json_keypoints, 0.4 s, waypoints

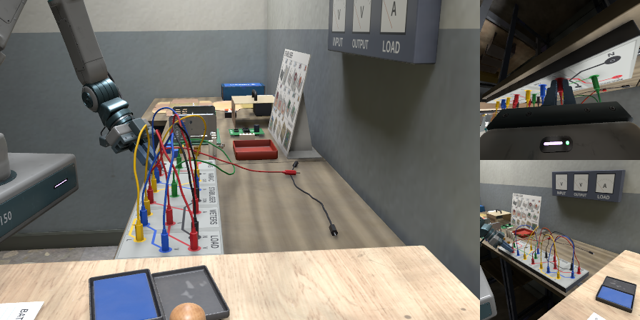R 346 247 44, 65 -25 -72, 38 93 2, 11. Base. Camera 695 -800 354, -13 96 -26, 99 14 -1
{"arm": {"points": [268.7, 276.7, 130.2, 340.3, 232.5, 43.3, 352.0, 261.1, 43.8]}, "base": [0.0, 0.0, 0.000]}

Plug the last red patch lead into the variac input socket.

{"arm": {"points": [273.5, 275.6, 131.9, 338.9, 225.9, 41.4, 356.0, 268.5, 42.1]}, "base": [-0.2, 0.0, 0.000]}
